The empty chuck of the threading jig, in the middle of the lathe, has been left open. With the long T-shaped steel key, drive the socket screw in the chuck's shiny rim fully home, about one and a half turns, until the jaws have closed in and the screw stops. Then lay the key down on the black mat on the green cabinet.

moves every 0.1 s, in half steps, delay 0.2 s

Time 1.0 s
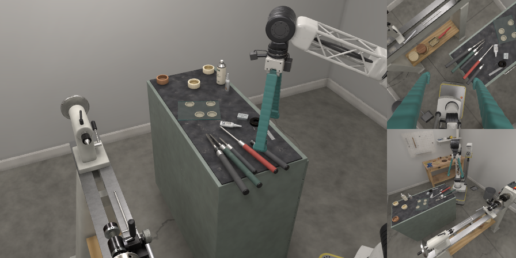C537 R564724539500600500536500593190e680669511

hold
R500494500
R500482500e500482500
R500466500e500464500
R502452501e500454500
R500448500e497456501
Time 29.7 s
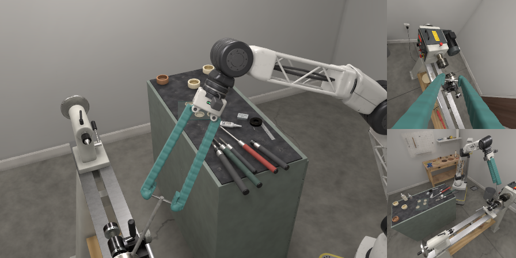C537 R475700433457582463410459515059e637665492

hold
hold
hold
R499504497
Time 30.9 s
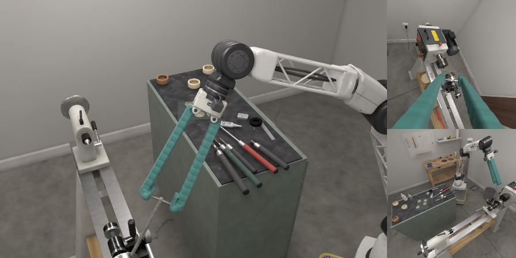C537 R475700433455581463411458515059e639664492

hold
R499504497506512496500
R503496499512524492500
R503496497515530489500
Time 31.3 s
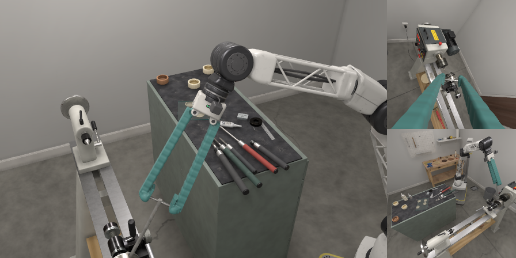C537 R474702433455582465411458517059e639664491

R502496501512532487500
R502496501497540486500
R501496503482552486500
R501496503471564486500
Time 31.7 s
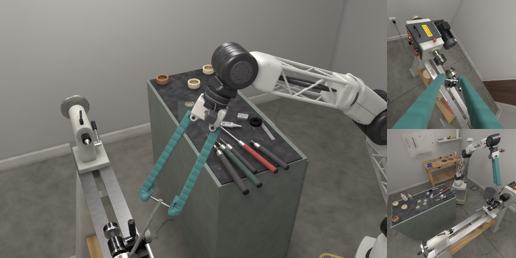C537 R474701432456588481414465536059e632668482

R501496503465570486500
R502496501463574485500
R502496501463576485500
R502496501466576484500
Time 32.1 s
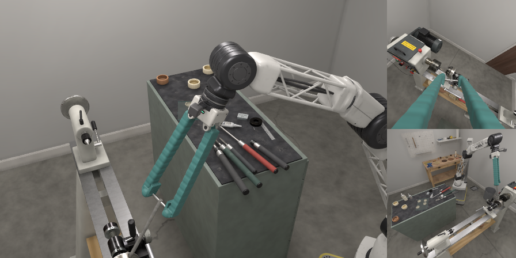C537 R474701433456588481440487579059e631669482

R502496501466574484500
R501496503464574483500
R501496503464576483500
R504496502464576483500
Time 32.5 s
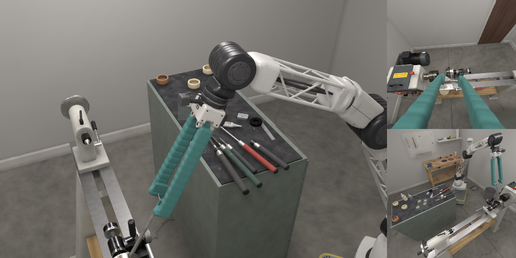C537 R474701433457588481490516598059e629670482

R504498502466576484500
R504498502466574484500
R504498502464574483500
R504498502465576481500
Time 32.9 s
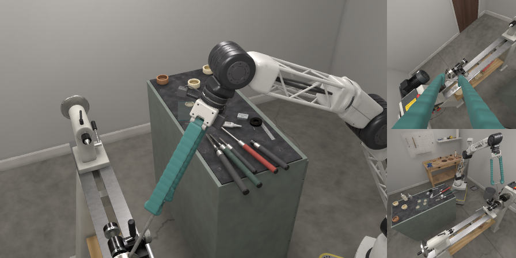C537 R474701433457588481543539581059e629670482

R504498502465576481500
R504498502465574481500
R504498502464574483500
R504498502465574481500
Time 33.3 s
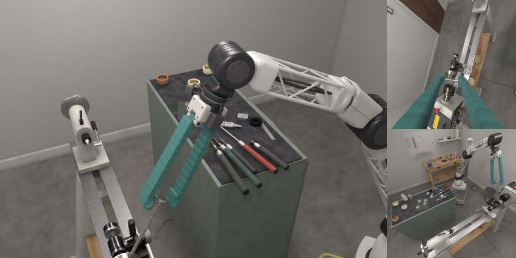C537 R474701433457588481581547535059e629669482

R504498502465574481500
R504498502463574480500
R504498500463574480500
R504498500463574480500
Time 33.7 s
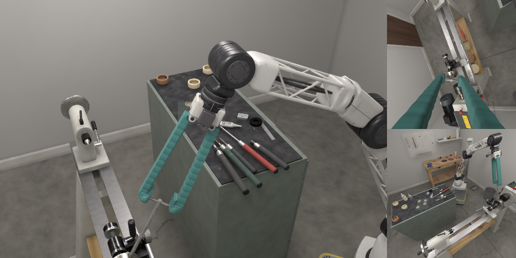C537 R474701433457588480589538475059e630669482

R504498500465572481500
R504498500464568483500
R504498500469560485500
R504498500475546488500
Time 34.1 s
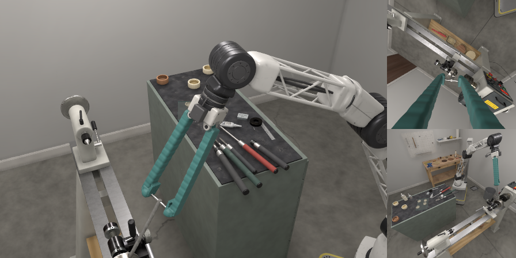C537 R475702433457588480566516426059e631669483

R503498499484530491500
R503496499492514494500
hold
hold
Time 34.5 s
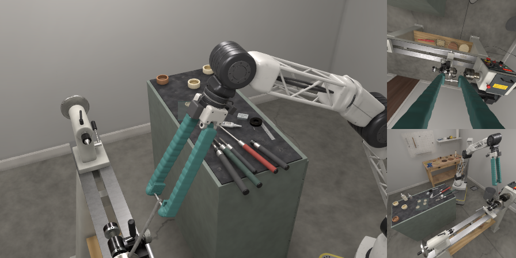C537 R475702433457588480546503411059e630669482

R495492496497498501500
R484488491496498505500
R467480484493498506500
R454476479492498510500
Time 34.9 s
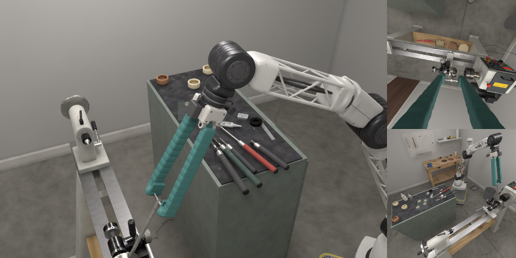C537 R473701432456588480546502411059e629670482

R442474474491498511500
R432476470489498515500
R429482469489500515500
R429486469489500515500
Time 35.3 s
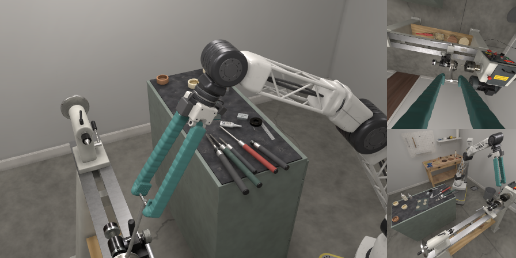C537 R462696427451583475547501412059e621675481

R432492470490500513500
R441496476491500511500
R456500482492500510500
R470502488495500507529
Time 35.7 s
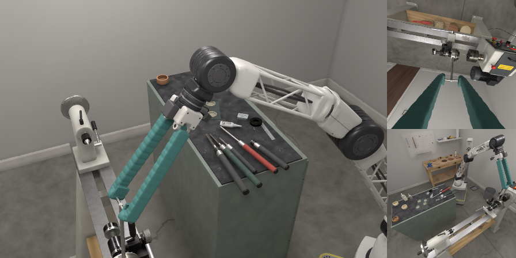C537 R448694421444577470547499412059e614679480

R485502494
R494502498499500502500
hold
hold
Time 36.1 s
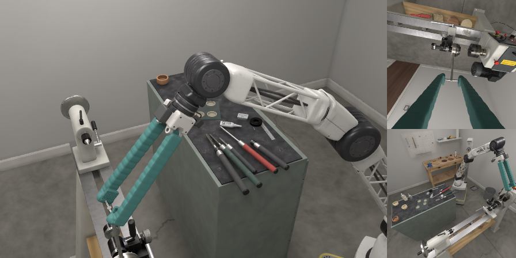C537 R444694419442575468547499412064e614679480

hold
hold
hold
R500500500502496501500
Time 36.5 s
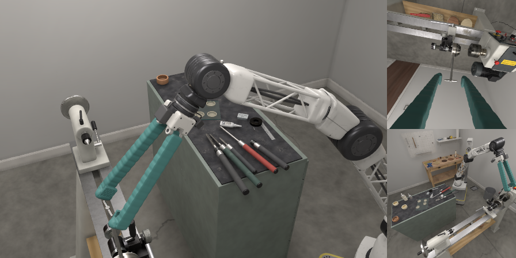C537 R444694419441574468547499412088e615678480

R500500500516480509500
R498500499532460517500
R501498498542448524500
R497500501546442525500
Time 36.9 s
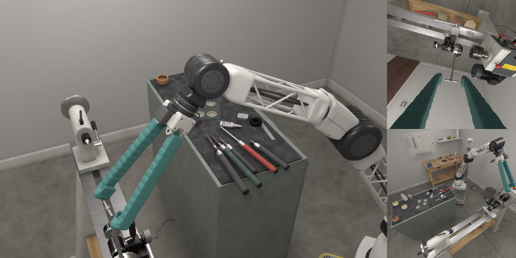C537 R444694419441575468559512420088e614679480

R500498500548438526500
R497500501548438526500
R498500499547438528500
R498498499547438528500
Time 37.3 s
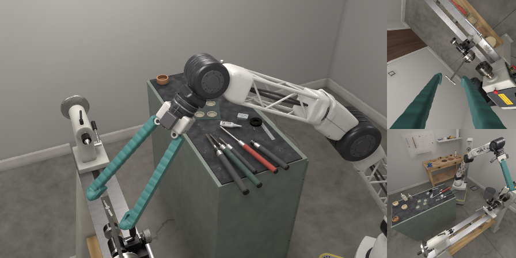C537 R444694419442575468580546462088e614679480

R500500500548438526500
R498500499550440527500
R498500499550440527500
R500498500548438526500
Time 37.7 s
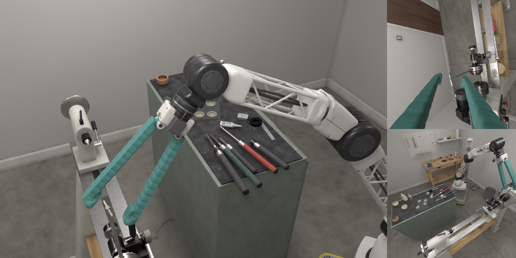C537 R443694419441574468573566518088e614679480

R497502501548438526500
R499500502548438526500
R501498498548440526500
R498500499548440526500
